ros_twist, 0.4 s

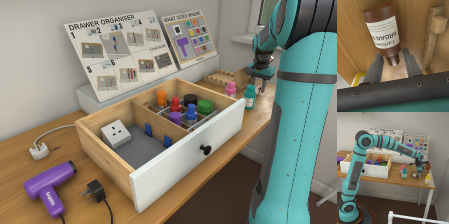R 669 -385 23, 10 -15 -98, 85 52 1, 40. Base. Camera -120 281 500, 82 -22 -53, -29 -96 -4

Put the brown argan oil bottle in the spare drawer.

twist: {linear: {x: 0.000, y: -0.002, z: 0.001}, angular: {x: 0.00, y: 0.01, z: 0.00}}
gripper: {position: 0.034}
cmd_vel: {linear: {x: 0.000, y: 0.000}, angular: {z: 0.000}}
